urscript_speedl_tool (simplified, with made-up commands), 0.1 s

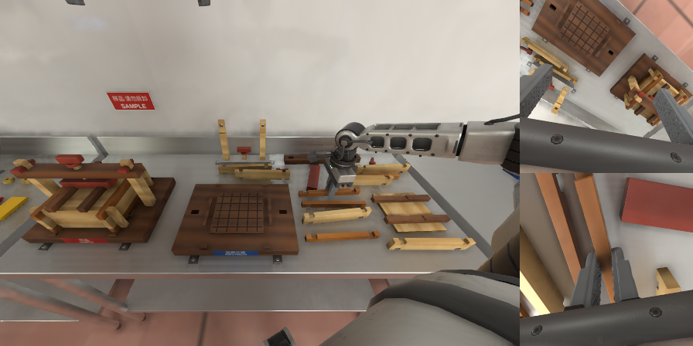R 237 452 413, 0 100 0, -6 0 100, 13. L -119 -17 260, 0 100 0, -91 0 -43, 110. Base. Head -25 42. Camera 487, 0 67 74, 100 0 0

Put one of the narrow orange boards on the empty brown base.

right: speedl(in_tool([0.204, -0.015, -0.084, -0.02, 0.00, -0.82]), a=5)
right: rq_move(255)
left: speedl(in_tool([0.000, 0.000, 0.000, 0.00, 0.00, 0.00]), a=5)
left: rq_move(0)
set_base([0.000, 0.000, 0.00])
set_head([0.00, 0.00])
